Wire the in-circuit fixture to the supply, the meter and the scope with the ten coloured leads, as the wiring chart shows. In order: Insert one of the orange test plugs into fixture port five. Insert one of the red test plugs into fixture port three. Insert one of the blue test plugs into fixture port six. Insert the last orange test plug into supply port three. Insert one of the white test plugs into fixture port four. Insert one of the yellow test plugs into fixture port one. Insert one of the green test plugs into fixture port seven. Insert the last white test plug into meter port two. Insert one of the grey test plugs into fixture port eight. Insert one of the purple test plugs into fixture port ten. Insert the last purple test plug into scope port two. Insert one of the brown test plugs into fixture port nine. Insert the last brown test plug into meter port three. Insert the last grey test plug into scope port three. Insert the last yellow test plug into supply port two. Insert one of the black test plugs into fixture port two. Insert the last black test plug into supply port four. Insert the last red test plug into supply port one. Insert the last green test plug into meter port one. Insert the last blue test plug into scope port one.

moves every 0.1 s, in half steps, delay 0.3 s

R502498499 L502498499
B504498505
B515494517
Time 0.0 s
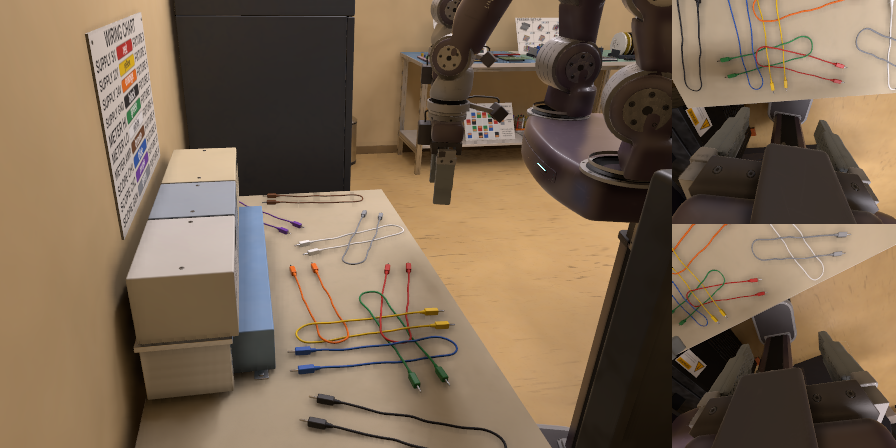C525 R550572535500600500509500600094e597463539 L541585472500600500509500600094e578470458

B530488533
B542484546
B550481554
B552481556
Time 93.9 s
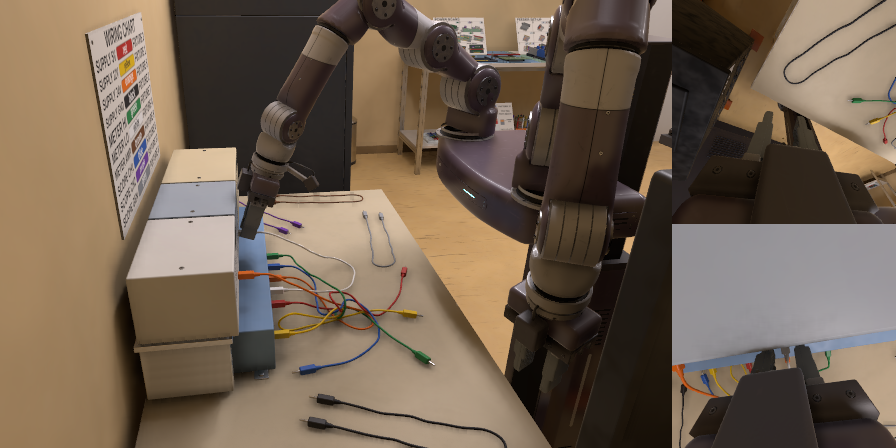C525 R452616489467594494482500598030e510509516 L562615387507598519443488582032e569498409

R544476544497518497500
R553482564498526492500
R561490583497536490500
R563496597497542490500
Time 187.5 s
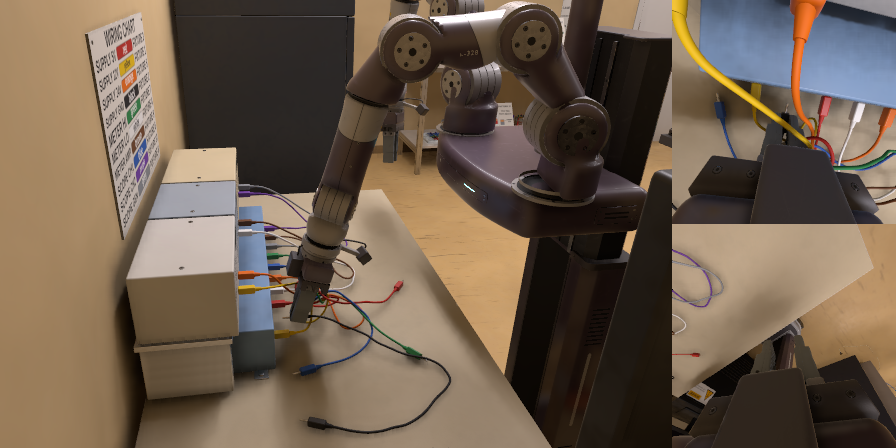C525 R531614599501598482531517593030e542491592 L478641454471596495482500598011e522523457

hold
hold
hold
hold
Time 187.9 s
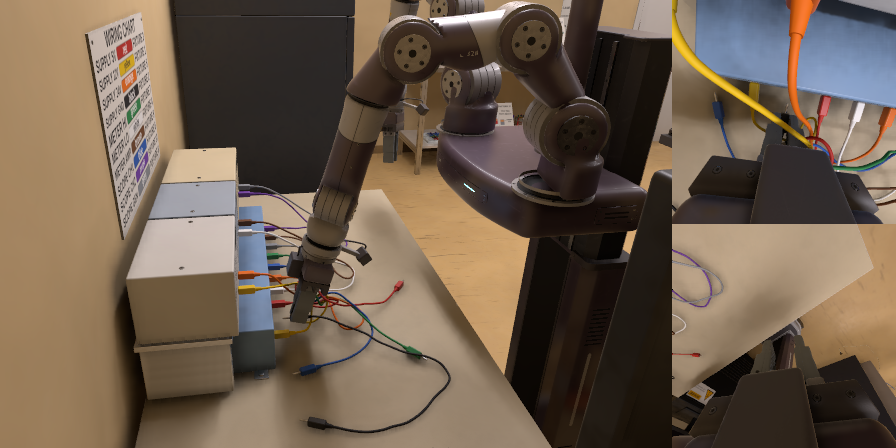C525 R532614599501598482531517593030e542491592 L478641454471596495482500598011e522523457

hold
hold
hold
hold
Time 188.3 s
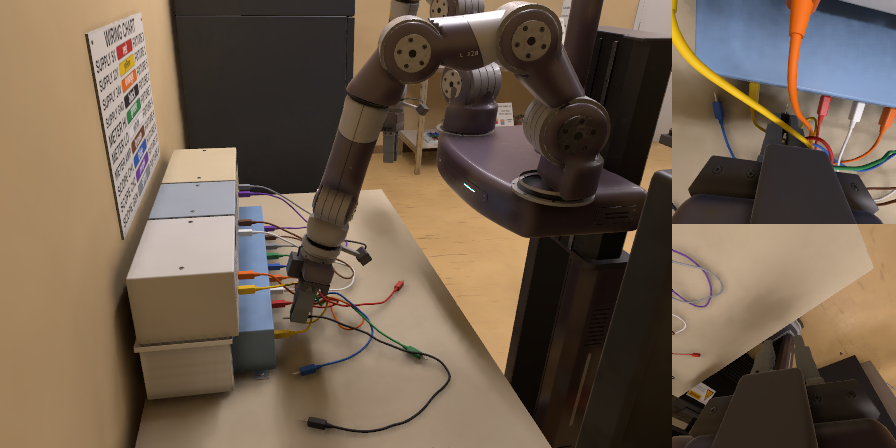C525 R531614599501598482531517593030e542491592 L478641454471596495482500598011e522523457

hold
hold
hold
hold
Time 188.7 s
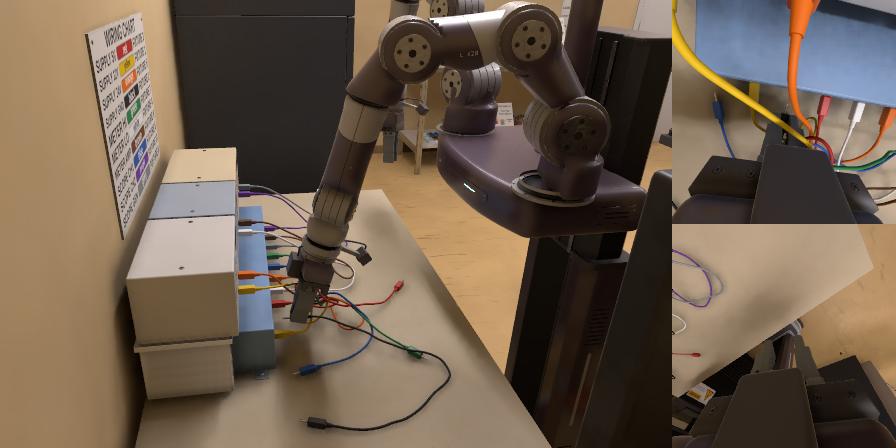C525 R531614599501598482531517593030e542491592 L478641454471596495482500598011e522523457

hold
L494500500501500502500
L484500500499500504500
L483498499
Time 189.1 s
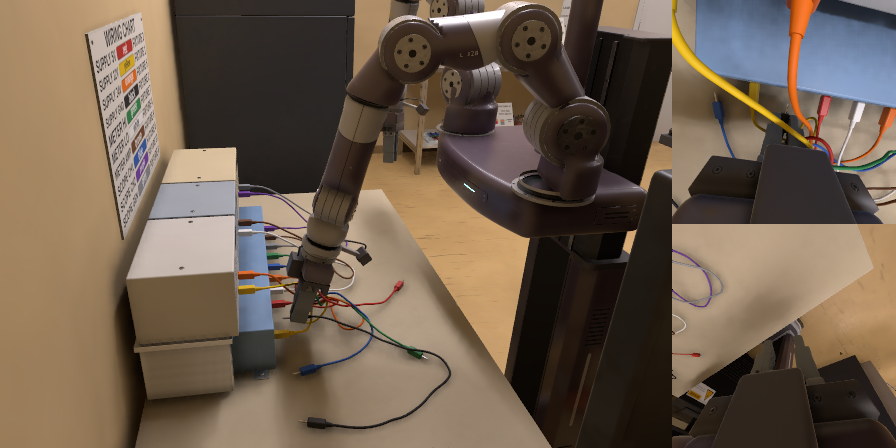C525 R531614599501598482531517593030e542491592 L478641454471596495482500598011e522523457

L487498497
L486500496
L484498496
L484498496
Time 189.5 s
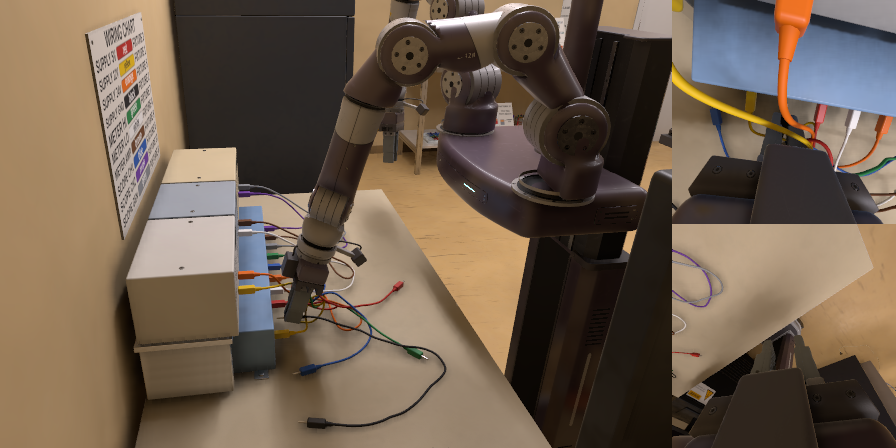C525 R532614599501598482531517593030e542491592 L475642454470595494482500598011e522524457

L482498495
L478498496
L476498496
L476498494
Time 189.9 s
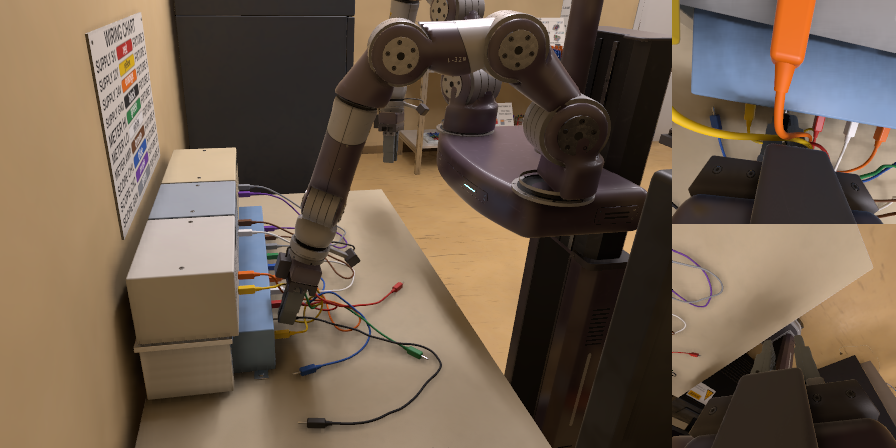C525 R532614599501598482531517593030e542491592 L472642454470595494482500598011e518524457

L474498495
L474498495
L478498496
L489498499
